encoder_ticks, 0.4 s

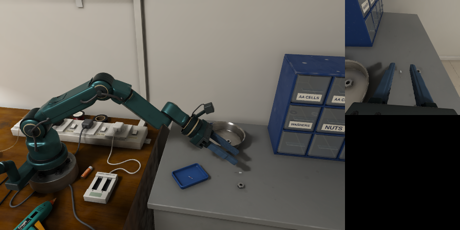R joints -12 55 79 -124 19 -44, 560 80 67, 84 -9 -53, -11 -99 0, 34. Camera 481 -533 579, -15 84 -53, 99 17 0
1910,2677,2948,634,2263,1547,34

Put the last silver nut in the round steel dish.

2014,2732,2902,399,2229,1730,34
